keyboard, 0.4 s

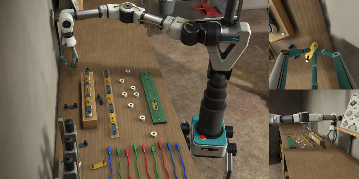R -377 1127 1695, 0 100 0, -74 0 67, 10, tips 0 -21 199, 5 5 199, -4 5 199. Base. Camera 1185, 0 61 79, 100 0 0

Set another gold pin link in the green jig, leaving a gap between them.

> d80 r51 s47 e23 x2 thumb 0 2 -1 index -2 -1 -1 middle 2 -1 -2
